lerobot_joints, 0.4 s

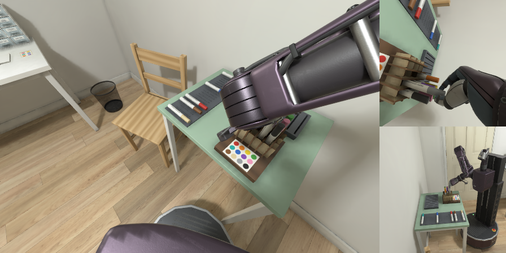R joints 155 9 -131 137 83 -79 79, 399 -117 170, 19 -75 -63, 97 24 1, 4, tips 13 27 104, 13 52 105, 6 37 55, -8 36 48, -18 34 44. Torso joints 495. Base. Camera 122 20 410, 59 17 -79, 28 -96 0
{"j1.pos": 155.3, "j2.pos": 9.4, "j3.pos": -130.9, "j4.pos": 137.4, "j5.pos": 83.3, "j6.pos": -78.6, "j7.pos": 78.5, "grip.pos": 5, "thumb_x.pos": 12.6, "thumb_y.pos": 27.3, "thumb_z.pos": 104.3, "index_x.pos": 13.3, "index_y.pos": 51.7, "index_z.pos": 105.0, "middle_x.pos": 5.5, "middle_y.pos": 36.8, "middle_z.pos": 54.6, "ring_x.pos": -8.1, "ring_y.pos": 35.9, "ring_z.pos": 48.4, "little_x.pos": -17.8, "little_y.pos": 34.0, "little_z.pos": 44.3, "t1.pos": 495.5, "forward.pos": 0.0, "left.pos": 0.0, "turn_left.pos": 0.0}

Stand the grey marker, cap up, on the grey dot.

{"j1.pos": 151.8, "j2.pos": 5.7, "j3.pos": -133.3, "j4.pos": 139.2, "j5.pos": 79.6, "j6.pos": -77.8, "j7.pos": 85.7, "grip.pos": 0, "thumb_x.pos": 12.8, "thumb_y.pos": 33.3, "thumb_z.pos": 102.8, "index_x.pos": 14.1, "index_y.pos": 45.9, "index_z.pos": 103.3, "middle_x.pos": 5.5, "middle_y.pos": 37.3, "middle_z.pos": 54.4, "ring_x.pos": -8.1, "ring_y.pos": 35.2, "ring_z.pos": 47.6, "little_x.pos": -17.9, "little_y.pos": 34.5, "little_z.pos": 44.0, "t1.pos": 495.7, "forward.pos": 0.1, "left.pos": 0.2, "turn_left.pos": 0.0}
